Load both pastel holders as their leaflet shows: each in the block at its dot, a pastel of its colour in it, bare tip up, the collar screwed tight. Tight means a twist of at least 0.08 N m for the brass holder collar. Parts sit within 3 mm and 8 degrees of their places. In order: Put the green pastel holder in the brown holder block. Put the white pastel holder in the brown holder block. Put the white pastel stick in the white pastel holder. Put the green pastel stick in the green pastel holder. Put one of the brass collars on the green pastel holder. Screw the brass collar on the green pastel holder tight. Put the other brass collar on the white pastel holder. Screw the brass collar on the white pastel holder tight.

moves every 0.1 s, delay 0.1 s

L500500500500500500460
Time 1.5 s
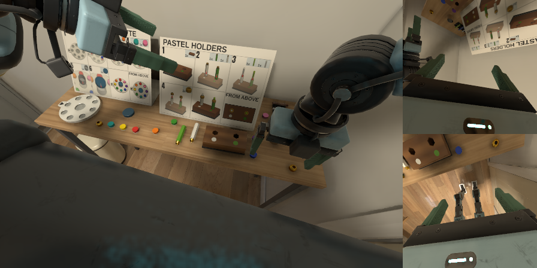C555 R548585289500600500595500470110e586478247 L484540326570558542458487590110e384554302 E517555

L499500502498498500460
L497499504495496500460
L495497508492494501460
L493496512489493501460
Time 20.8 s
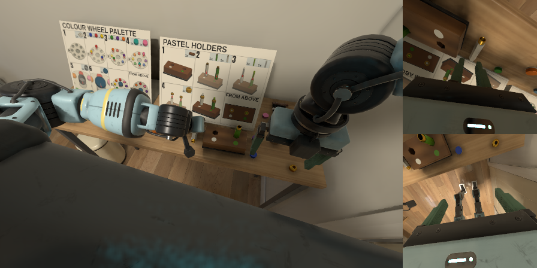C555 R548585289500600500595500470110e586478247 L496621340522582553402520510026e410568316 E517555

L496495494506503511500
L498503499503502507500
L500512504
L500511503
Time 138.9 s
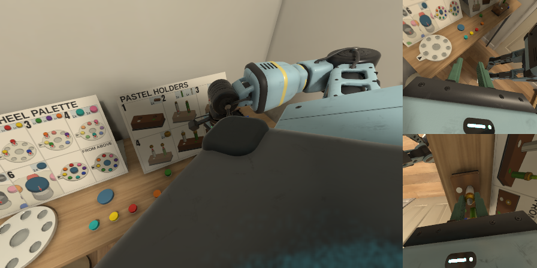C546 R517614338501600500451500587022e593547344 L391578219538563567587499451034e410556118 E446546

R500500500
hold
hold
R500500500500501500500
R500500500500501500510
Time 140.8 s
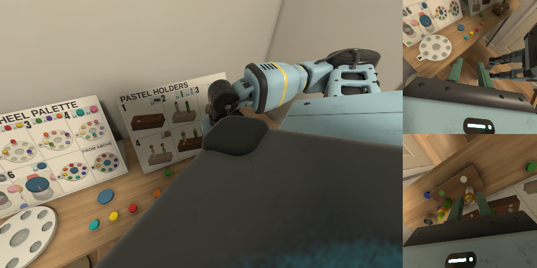C546 R517615338500600500404500473031e593547344 L391579219538563567587499452034e410556118 E446546

R500500500500445500500
R500500500500445500500
R500500500500446500500
R500500500500446500500
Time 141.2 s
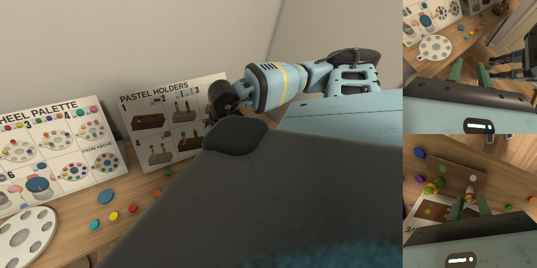C546 R517615338500600500455500411031e593547344 L391579219538563567587499452034e410556118 E446546

R500500500500446500500
R500500500500445500500
R500500500500445500500
R500500500500445500500
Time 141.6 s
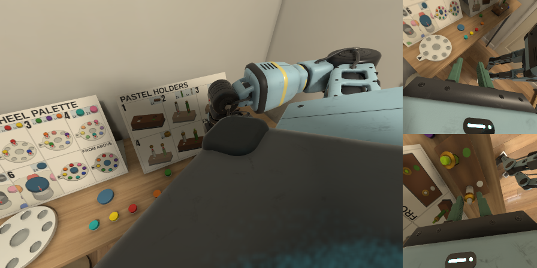C546 R517615338500600500535500406031e593547344 L391579219538563567587499452034e410556118 E446546

R500500500500446500500e500504500 Le500500501
R500500500500445500500
R500499500500443500500
R500500500500445499500
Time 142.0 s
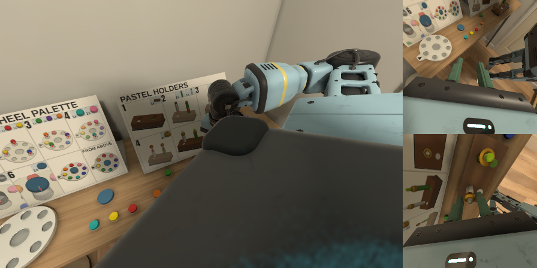C546 R517615338500600500592500461031e593547344 L391579219538563567587499451034e410556118 E446546

R500500500500445499500
R500500500500445500500
R500500500500446500500
R500500500500445500500
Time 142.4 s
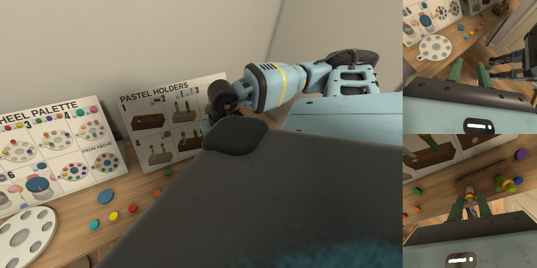C546 R517615338500600500591500542031e593547344 L391579219538563567587499452034e410556118 E446546

R500500500500449500500
R500500500500469500500
R500500500500489500500
hold
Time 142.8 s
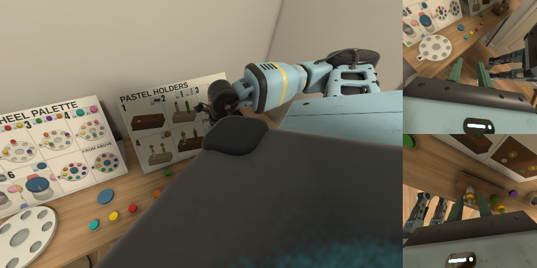C546 R517615338500600500544500590031e593547344 L391579219538563567587499451034e410556118 E446546

R500500500500500500469
hold
hold
hold
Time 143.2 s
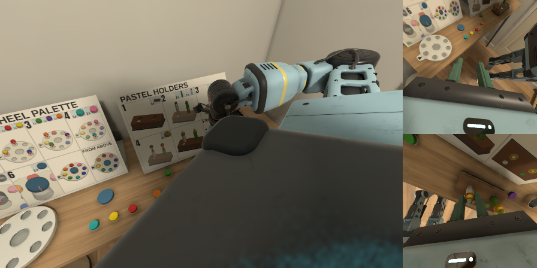C546 R517615338500600500542500591023e593547344 L391579219538563567587499452034e410556118 E446546

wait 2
R500500500500523500500
R500500500500546500500
R500500500500554500500
R500500500500554500500
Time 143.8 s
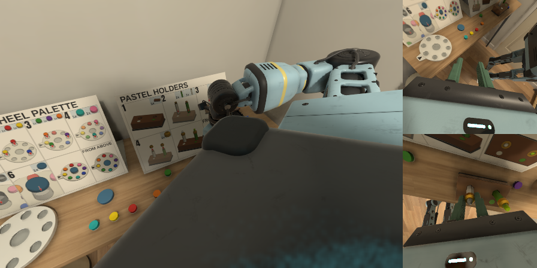C546 R517615338500600500570500571022e593547344 L391579219538563567587499452034e410556118 E446546

R500500500500555500500
R500500500500555500500
R500500500499554500500
R500500500499554500500
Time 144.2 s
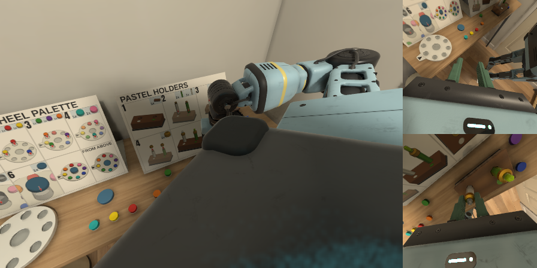C546 R517615338500600500600500497022e593547344 L391579219538563567587499452034e410556118 E446546

R500500499500555500500
R500500499500555500500
R500500499500555500500
R500500500499554500500e501504499 Le500499500
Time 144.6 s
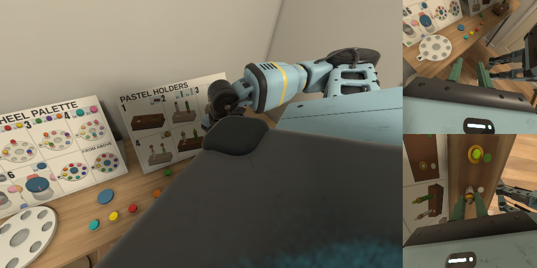C546 R517615338500600500566500424022e593547344 L391579219538563567587499452034e410556118 E446546

R500500500499554500500
R500500499500555500500
R500500499500555500500
R500500499500555500500
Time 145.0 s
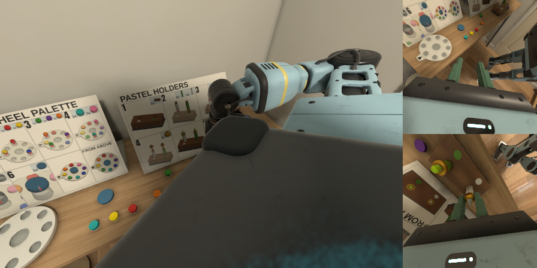C546 R517614338500600500500500400022e594547344 L391578219538563567587499452034e410555118 E446546

R500500500499555500500
R500500500499554501500
R499500499500555501500
R499500499500555500500
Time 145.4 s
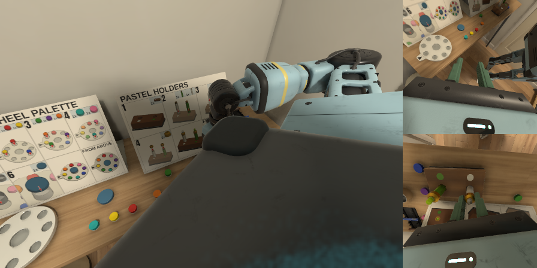C546 R517614338500600500420500441022e594547343 L391578219538563567587499452034e410555118 E446546

R499500500499554500500
R499500500499555501500
R500500500500555501500
R500500500500555500500
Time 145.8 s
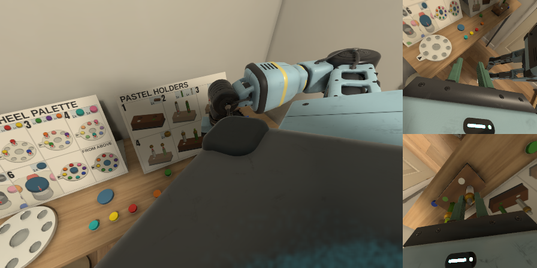C546 R517615338500600500402500519022e593547344 L391578219538563567587499452034e410555118 E446546

R499500500500554500500
R499500500500551500510
R500500500500531500509
R500501500500511500500
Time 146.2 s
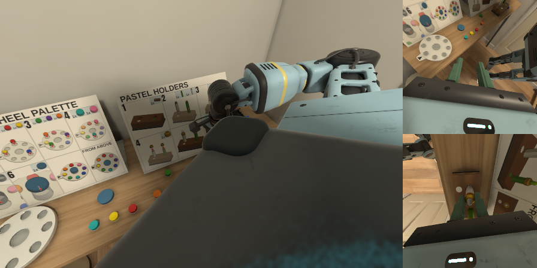C546 R517614338500600500446500584029e593547344 L391578219538563567587499452034e410555118 E446546

hold
hold
hold
R500500500500478500500
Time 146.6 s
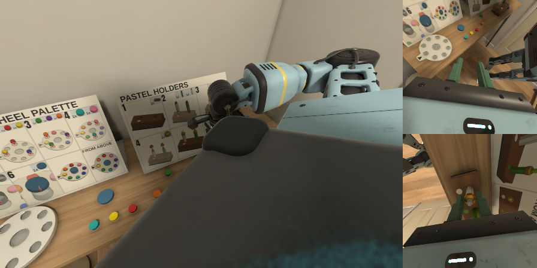C546 R517615338500600500454500589031e593547344 L391578219538563567587499452034e410555118 E446546

R500500500500456500500
R500500500500448500500
R500499500500447500500
R500499500500447500500
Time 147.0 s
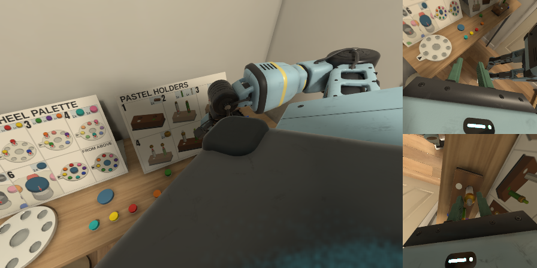C546 R517615338500600500411500546031e593547344 L391578219538563567587499452034e410555118 E446546

R500500500500448500500
R500500500500448500500
R500500500500447500500
R500500500500447500500
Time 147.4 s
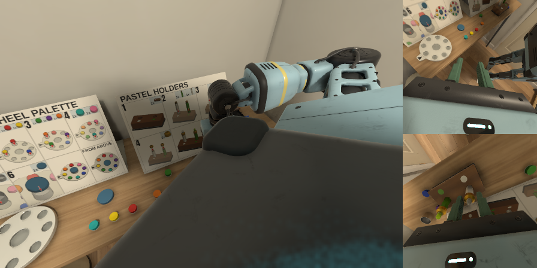C546 R517615338500600500405500469031e593547344 L391578219538563567587499452034e410555118 E446546

R500500500500447500500
R500500500500448500500
R500500500500448500500
R500500500500447500500
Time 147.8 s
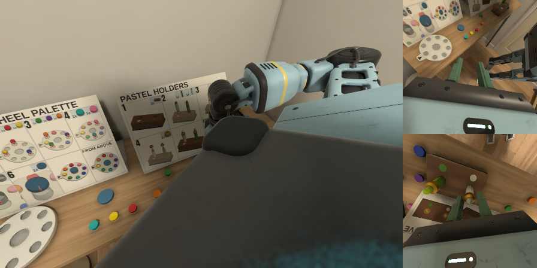C546 R517615338500600500456500410031e593546344 L391578219538563567587499452034e410555118 E446546

R500500500500447500500
R500500500500448500500
R500500500499448500500
R500500500499447500500
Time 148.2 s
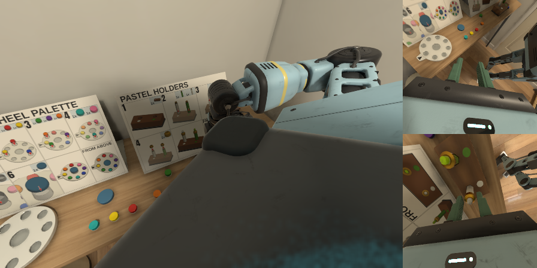C546 R517615338500600500534500406031e593546344 L391578219538563567587499452034e410555118 E446546

R500500500500447500500
R500500500500447500500
R500500499500448500500
R500500500500448500500e501504500 Le500499500
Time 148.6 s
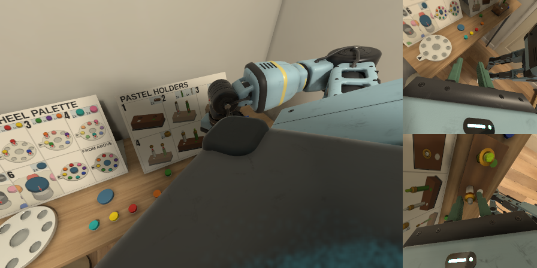C546 R517615338500600499587500450031e593546344 L391578219538563567587499452034e410555118 E446546

R500500500500447500500
R500500500500447500500
R501501500500447500500
R500500500500448500500
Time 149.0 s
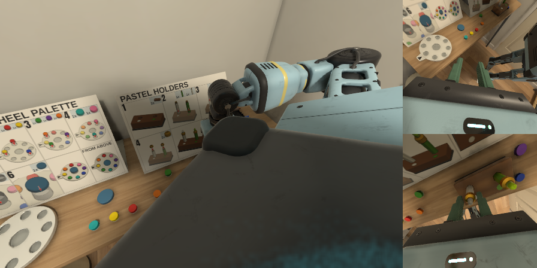C546 R517615338500600500593500536031e593547344 L391578219538563568587499452034e410555118 E446546

R500500500500452500500
R500500500500469500500
hold
hold
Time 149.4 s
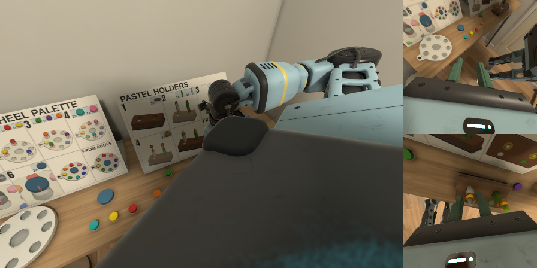C546 R517614338500600500559500581031e593546344 L391578219538563568587499452034e410555118 E446546

R500500500500500500469
hold
hold
hold
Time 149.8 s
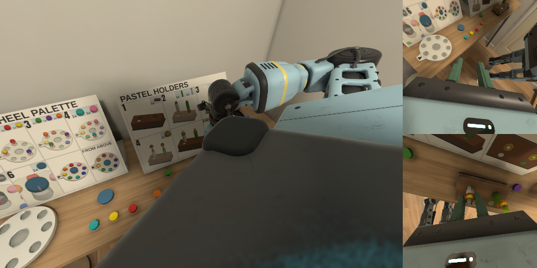C546 R517614338500600500559500581023e593546344 L391578219538563568587499452034e410555118 E446546

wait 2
R500500500500521500500
R500500500500543500500
R500500500500550500500
R500500500500549500500
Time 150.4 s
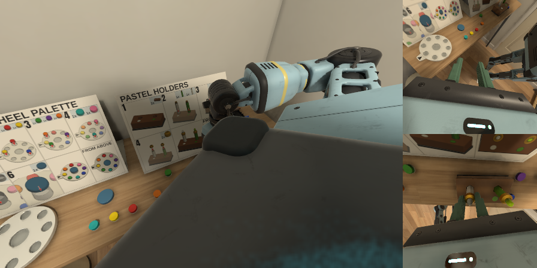C546 R517614338500600500581500559023e593546344 L391578219538563568587499452034e410555118 E446546

R500500499500550500500
R500500499500551500500
R500500499499550500500
R500500500499550500500
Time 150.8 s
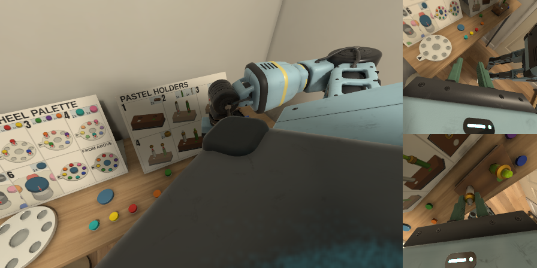C546 R517614338500600500600500497023e593546344 L391578219538563567587499452034e410555118 E446546

R500500500500550500500
R500500499500550500500
R500500499500550500500
R500500499499550500500
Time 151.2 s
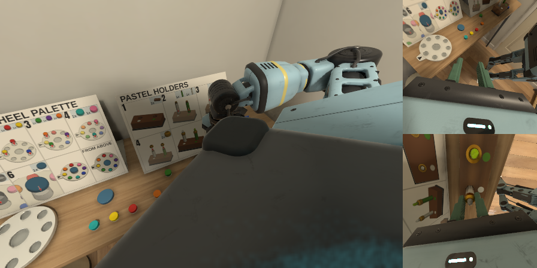C546 R517615338500600500563500422023e593546344 L391578219538563567587499452034e410555118 E446546

R500500499499551500500
R500500499500550500500
R500500499500550500500
R500500500499550501500
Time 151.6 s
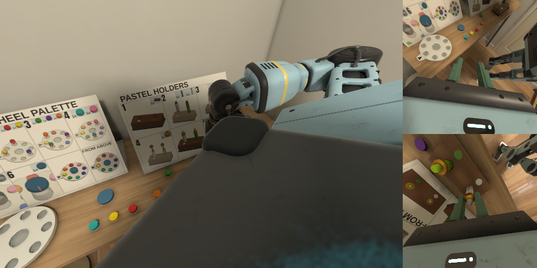C546 R518615338500600500492500400023e593546344 L391578219538563567587499452034e410555118 E446546

R500500500499550501500e502503500
R499500499499550500500
R499500499500550500500
R499500500500550500500
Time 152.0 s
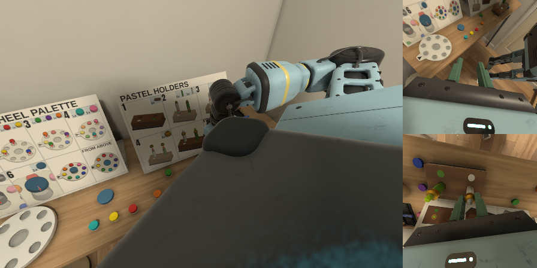C546 R518614338500600500426500433023e594546343 L392578219538563567587499452034e410555118 E446546

R500500500500550501500
R500500500500549501500
R499500500500543501500
R499500500500536500500
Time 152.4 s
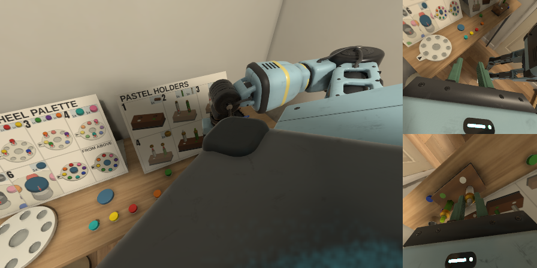C546 R518614338500600501400500502023e594546343 L391578219538563568587499452034e410555118 E446546

R499500500500533500500
R500500500500531501500
R500500500500520501500
hold
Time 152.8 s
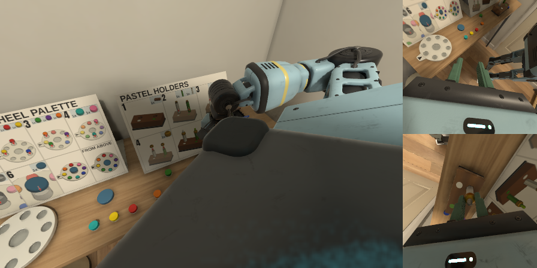C546 R518614338500600501413500550023e594546344 L392578219538563568587499452034e410555118 E446546

hold
hold
R500500500500494500500
R500500500500488500513
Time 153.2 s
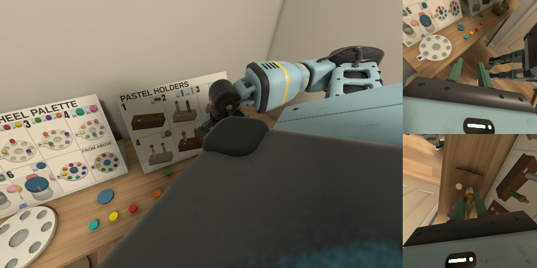C546 R518614338500600501417500555023e594546343 L392578219538563568587499452034e410555118 E446546

R500500500500491500500
hold
hold
R500498500
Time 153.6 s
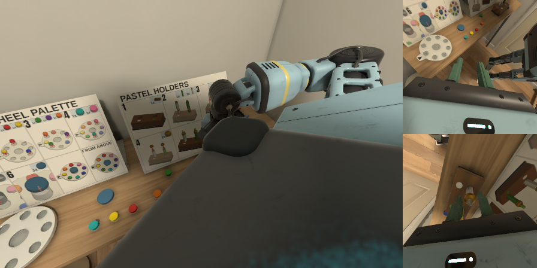C546 R518614338500600500411500545036e594546343 L392578219538563568587499452034e410555118 E446546

R500491500
R500481500
R501472500
R503467501500500500508
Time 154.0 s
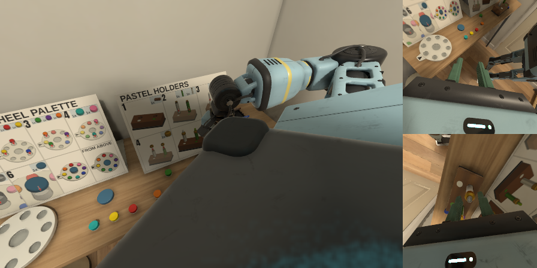C546 R518610338500600501411499546036e594545343 L392578219538563567587499452034e410555118 E446546

R513466504e516492488
R525467507500500500509
R532470509
R534475509500500499505
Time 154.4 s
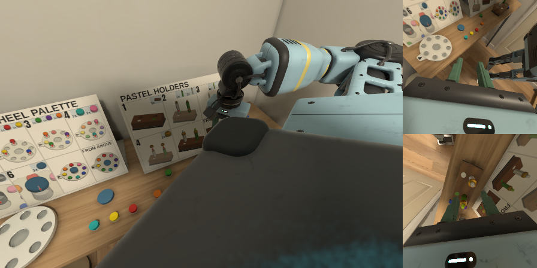C546 R524595339499600501411499545052e601541337 L391578219538563568587499452034e410555118 E446546

R531479509
R526482508500500499503
R519486506e513497484
R514490504
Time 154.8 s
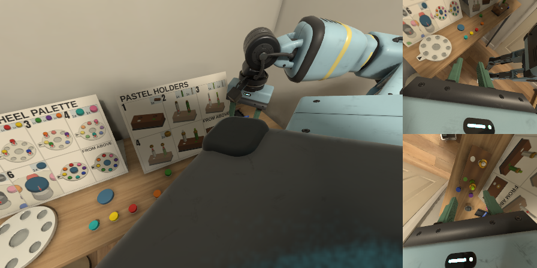C546 R537586343500600501411500545060e612535325 L391578219538563568587499452034e410555118 E446546

R508495502
hold
hold
hold
